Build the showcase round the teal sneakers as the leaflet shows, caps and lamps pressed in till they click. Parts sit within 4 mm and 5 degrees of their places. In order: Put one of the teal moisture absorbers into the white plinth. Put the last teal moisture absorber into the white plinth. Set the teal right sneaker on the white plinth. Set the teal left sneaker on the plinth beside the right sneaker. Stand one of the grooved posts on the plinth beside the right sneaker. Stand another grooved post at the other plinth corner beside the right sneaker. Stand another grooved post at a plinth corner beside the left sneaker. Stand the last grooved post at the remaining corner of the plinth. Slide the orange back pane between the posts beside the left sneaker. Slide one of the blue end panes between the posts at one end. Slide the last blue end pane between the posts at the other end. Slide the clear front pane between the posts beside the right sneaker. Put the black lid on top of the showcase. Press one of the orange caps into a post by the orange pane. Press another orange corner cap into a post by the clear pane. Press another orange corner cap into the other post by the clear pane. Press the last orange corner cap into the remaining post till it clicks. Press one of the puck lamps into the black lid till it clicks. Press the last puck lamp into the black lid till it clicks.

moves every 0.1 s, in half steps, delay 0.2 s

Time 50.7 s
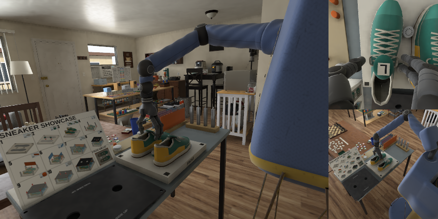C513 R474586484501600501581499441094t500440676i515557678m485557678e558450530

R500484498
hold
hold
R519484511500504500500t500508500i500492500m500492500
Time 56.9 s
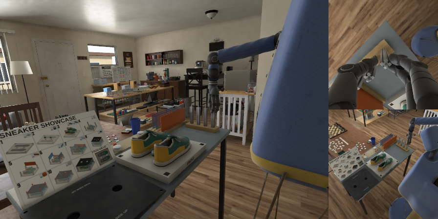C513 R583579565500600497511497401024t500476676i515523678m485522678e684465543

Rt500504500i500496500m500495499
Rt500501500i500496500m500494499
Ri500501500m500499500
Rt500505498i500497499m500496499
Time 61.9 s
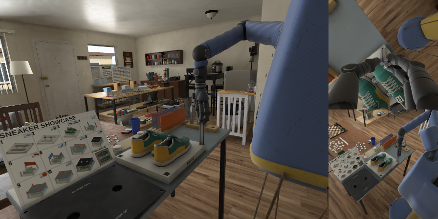C513 R548576490502600496519496402014t500481676i515519678m485516678e626448550

R501510496
hold
hold
hold
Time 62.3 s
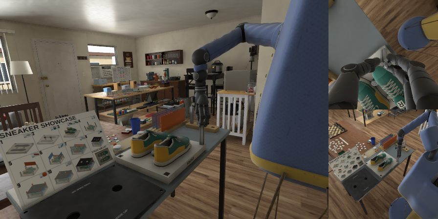C513 R547579491502600497519496402014t500481676i515519678m485516678e626450550

R500500498t500509497i500492497m500493498
Rt500503499i500497499m500498499
Rt500499500i500501500m500501500
Rt500498500i500502500m500502500
Rt500497500i500503500m500503500
Rt500496500i500504500m500504500
Rt500487500i500513500m500515500
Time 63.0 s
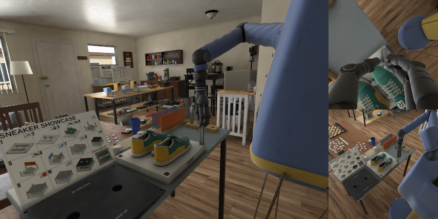C513 R548579491502600496519496402018t500479676i515521678m485518678e626450550

hold
Ri500508500
Rt500496500i500503500
R501494496
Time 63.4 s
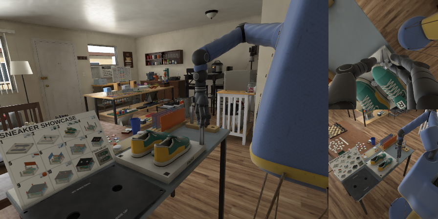C513 R548579491502600496519496402041t500467676i515532678m485531678e626450550

R501474496e516484498
R502450500e525472493
R505436511e541468494
R510434528500502500500e557474494
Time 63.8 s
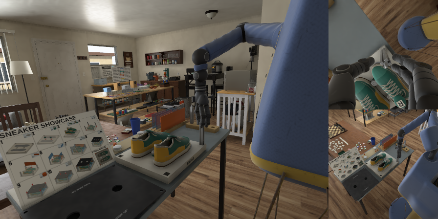C513 R548576491502600496519496402046t500465676i515533678m485533678e628446550

R516440557e577486494
R523452582500502500500e590500494
R528466593500502500500e588512494
R527474597502504500500e579516495
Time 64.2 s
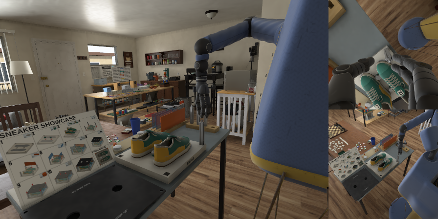C513 R551562502501600496518496402046t500465676i515533678m485534678e643443548

R527480597e572518494
R529482599502504498500e563520495
R529486599e555518493
R529490601504502501500e549516493
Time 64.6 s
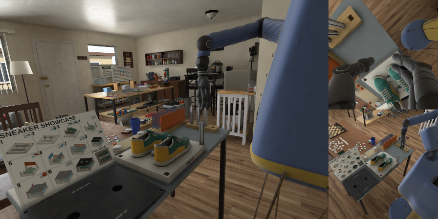C513 R556558521501600496516496401046t500465676i515533678m485534678e659446547

R529494601504502501500
R531494599504504499500
R531498601502504498500
R529502599e525516497
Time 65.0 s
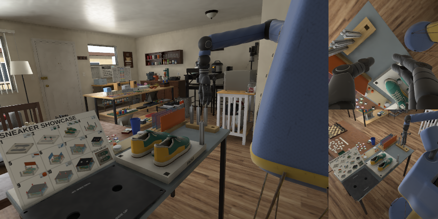C513 R563557546501600496514496401046t500465676i515533678m485534678e668450545

R529506599504502501500e514512498
R525508594504504501500e512512500
R522516576e504516503
R517526555e497514504
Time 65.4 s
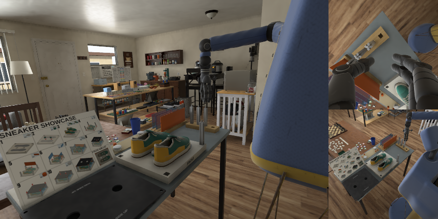C513 R569558567500600496512496401046t500465676i515533678m485534678e672452545

R508532527
R501532506
R500520498
R501506496
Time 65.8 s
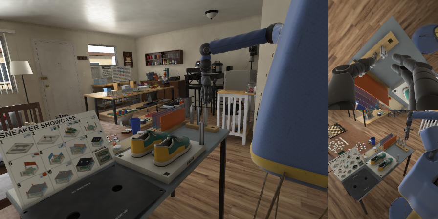C513 R572564575500600496511496401046t500465676i515533678m485534678e672455546

hold
hold
hold
hold
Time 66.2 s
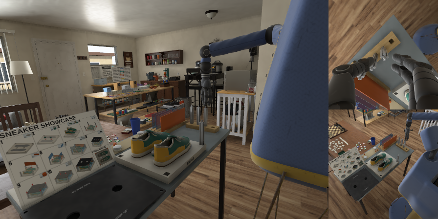C513 R572566575500600497511497401046t500465676i515533678m485534678e672455546

hold
R500518498t500504500i500496500m500495500
R500536498
R500542498t500504500i500496500
R498534498502500500500t500501500i500499500m500499500
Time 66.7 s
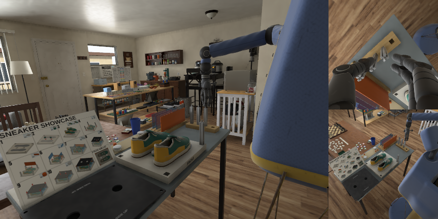C513 R572571575501600497511497401040t500468676i515531678m485530678e671457546

R501528496t500505499i500496499m500496499e494508503
R501522496t500501500i500499500m500499500e492506503
R501512496t500506499i500495499m500495499
Rt500501500i500499500m500499500
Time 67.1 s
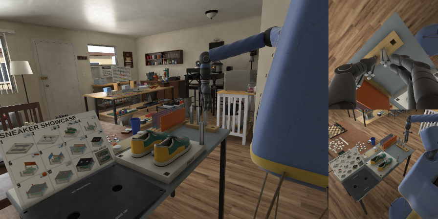C513 R572578575501600497511497401034t500471676i515528677m485527677e670458547

Rt500505499i500496499m500496499
Rt500498501i500502501m500502501
Rt500502501i500498501m500498501
Rt500502501i500497501m500497501
Rt500504500
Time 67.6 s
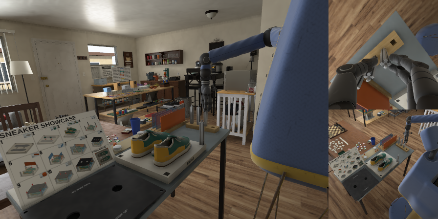C513 R572579575501600497511497401030t500473676i515526678m485526678e670459547

Rt500505500i500495500m500495500
Rt500504500i500495500m500495500
Rt500504500i500495500m500495500
Rt500504500i500495500m500495500
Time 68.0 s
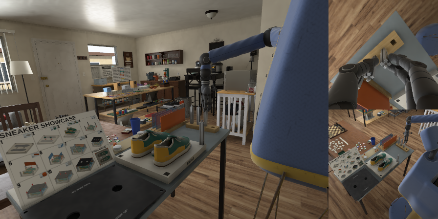C513 R572579575500600497511497401018t500479676i515520678m485520678e670459547

Rt500501500i500499500m500499500
Rt500505498i500496498m500496498
R500498498t500510496i500493497m500492497
R500494498t500514494i500490496m500489496
R501476496t500513495
R501454496
R499434494
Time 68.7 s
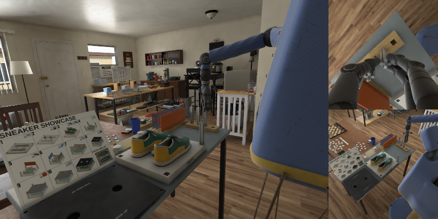C513 R572577575500600497511497401014t500481676i515518678m485518678e670458547

R496424487e503476494
R488418470e495470495
R477412450e488468496
R467416431e482468498
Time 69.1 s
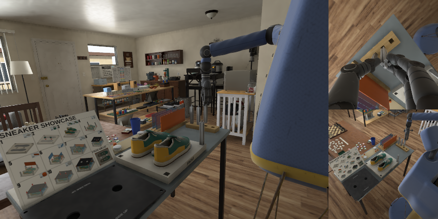C513 R571562572500600498511498401014t500481676i515518678m485518678e672454545

R463426420498498498500e478468499
R458436411e470452496
R456444407498498500500e465438491
R455448403e463448493
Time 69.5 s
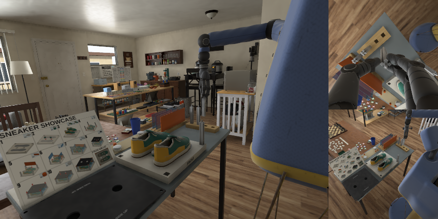C513 R563547557501600498512498401014t500481676i515518678m485518678e668445544

R455452403e460462497
R453458401e455448492
R453460401e449436487
R453462399e449444487
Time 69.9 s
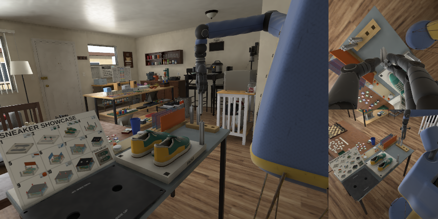C513 R553538537501600498512498401014t500481676i515518678m485518678e659433542

R451464398e447460491
R453466399498498500500e445466492
R451468398e441466492
R452470396e437466489
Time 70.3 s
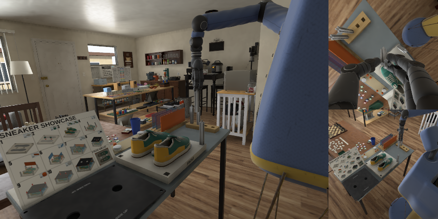C513 R544530517501600498513498401014t500481676i515518678m485518678e647421539

R452472394e435468487
R450472394e431468485
R452474396e430470482
R452476396498498502500e428470480
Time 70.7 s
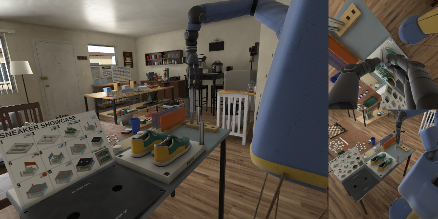C513 R533525496501600499513498401014t500481676i515518678m485518678e631412535

R450478394e424472477
R450480394e421474475
R450482394e419476471
R450482394e418478468
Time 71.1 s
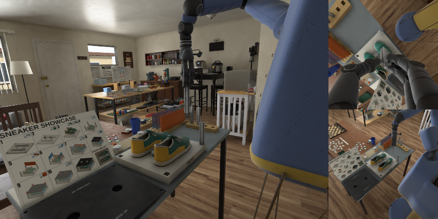C513 R523520475501600499514499401014t500481676i515518678m485518678e613404529

R450484392e416482464
R450488394e416484462
R452492394496498499500e415488460
R450498394e411492457
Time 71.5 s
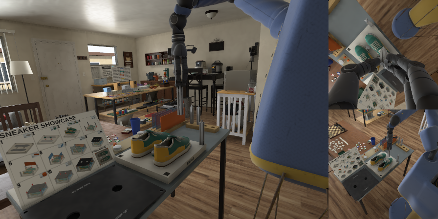C513 R513517454501600499514498401014t500481676i515518678m485518678e594398520

R452508396e406514467
R453522399e399528470
R456540405498498502500e400532466
R466564427e411540472
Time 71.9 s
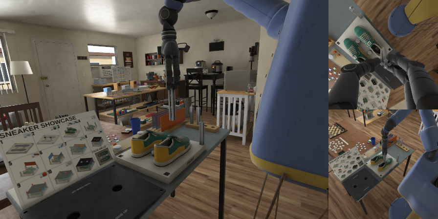C513 R502519432501600497514497401014t500481676i515518678m485518678e573399510

R477586446e421554485
R488600470e434564499
R494608485e441572506
R499612492e444578510
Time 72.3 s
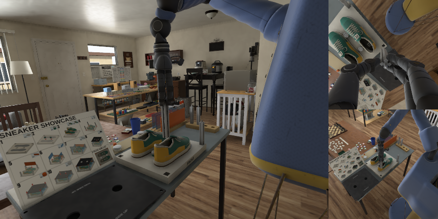C513 R496536421501600497515497401014t500481676i515518678m485518678e554408505

R501608496e452576512
R500594498e460568509
R500578498e471560508
R502560498e479548507
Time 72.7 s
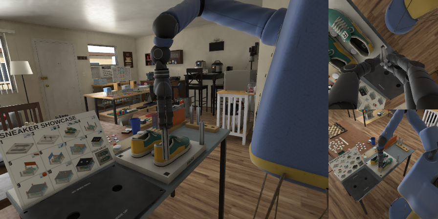C513 R496559420501600497515496401014t500481676i515518678m485518678e543423506

R502544498
R502522498
R500508498
hold
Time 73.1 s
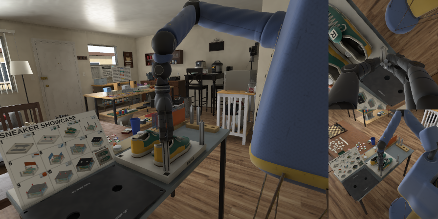C513 R496569420501600497515496401014t500481676i515518678m485518678e539430506

hold
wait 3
R500506498500498500500
R500514500498496500500
R500518500
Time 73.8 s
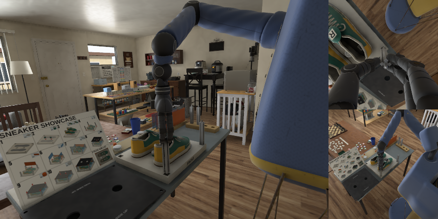C513 R496570420501600497516496401014t500481676i515518678m485518678e539431507

R500514500
hold
R501500496
R501498496
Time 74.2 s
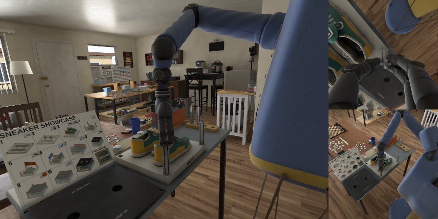C513 R496573420501600496517495402014t500481676i515518678m485518678e539434508

hold
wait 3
R500500498
hold
R501498496
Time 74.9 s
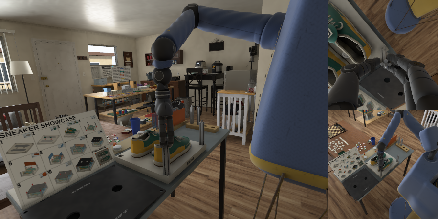C513 R496574420501600496517495402014t500481676i515518678m485518678e539434508

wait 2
R500508498
R500518498
R500522498
R498520498
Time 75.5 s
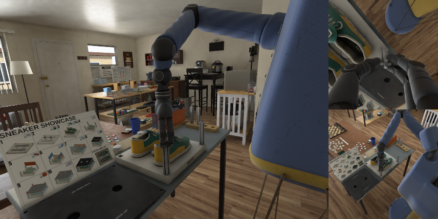C513 R496575420501600496517495402014t500481676i515518678m485518678e538436508

hold
R501502496i500490497m500489496
hold
hold
